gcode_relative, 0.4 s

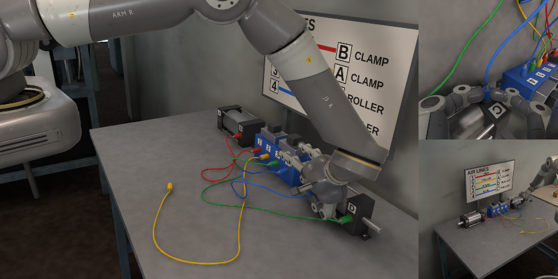R 668 -235 45, 34 57 -75, 16 75 64, 7, tips 0 -18 158, 30 122 159, 0 12 160, -30 126 155. Base. Camera 0 -684 560, 54 72 -43, 80 -60 0

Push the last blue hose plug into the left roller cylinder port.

G91 G1 X3.7 Y-0.3 Z-0.2 A0.0 B0.0 C0.0 S37.4
M100 (thumb) 0.0 -17.9 3.5
M100 (index) 0.0 1.2 -1.8
M100 (middle) 0.0 23.9 5.9
M100 (ring) 0.0 -1.6 1.7
